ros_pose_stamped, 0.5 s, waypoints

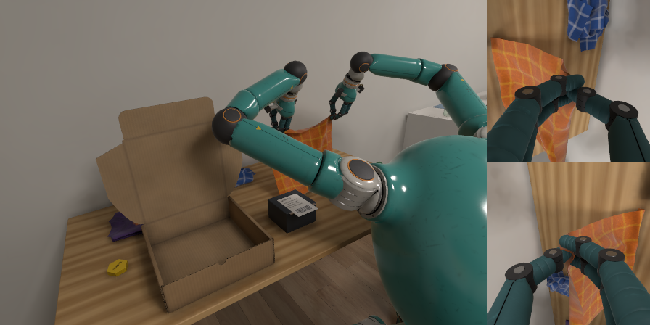R 561 -37 1065, 48 9 -87, -86 -16 -49, 0, tips 0 -4 145, 12 -2 146, -12 4 147. L 511 242 1064, 49 9 -87, 86 15 49, 0, tips 0 4 142, 12 8 141, -12 -1 145. Base. Camera -398 628 1362, 89 -25 -39, -30 -95 -9
right_pose: {position: {x: 0.5610, y: -0.0375, z: 1.0650}, orientation: {x: -0.745, y: 0.617, z: -0.163, w: 0.195}}
right_gripper: {position: 0.0000}
right_thumb: {thumb_x: 0.0000, thumb_y: -0.0036, thumb_z: 0.1450}
right_index: {index_x: 0.0115, index_y: -0.0022, index_z: 0.1457}
right_middle: {middle_x: -0.0115, middle_y: 0.0037, middle_z: 0.1471}
left_pose: {position: {x: 0.5114, y: 0.2417, z: 1.0642}, orientation: {x: 0.622, y: 0.740, z: 0.198, w: 0.162}}
left_gripper: {position: 0.0000}
left_thumb: {thumb_x: 0.0000, thumb_y: 0.0042, thumb_z: 0.1416}
left_index: {index_x: 0.0115, index_y: 0.0085, index_z: 0.1411}
left_middle: {middle_x: -0.0115, middle_y: -0.0009, middle_z: 0.1452}
base: {forward: 0.0000, left: 0.0000, turn_left: 0.000}

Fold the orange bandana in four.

right_pose: {position: {x: 0.5882, y: -0.0322, z: 1.0389}, orientation: {x: -0.746, y: 0.619, z: -0.158, w: 0.191}}
right_thumb: {thumb_x: 0.0000, thumb_y: 0.0229, thumb_z: 0.1274}
right_index: {index_x: 0.0115, index_y: -0.0209, index_z: 0.1339}
right_middle: {middle_x: -0.0115, middle_y: -0.0196, middle_z: 0.1336}
left_pose: {position: {x: 0.5383, y: 0.2465, z: 1.0374}, orientation: {x: 0.623, y: 0.742, z: 0.192, w: 0.156}}
left_thumb: {thumb_x: 0.0000, thumb_y: -0.0137, thumb_z: 0.1303}
left_index: {index_x: 0.0115, index_y: 0.0170, index_z: 0.1354}
left_middle: {middle_x: -0.0115, middle_y: 0.0176, middle_z: 0.1343}
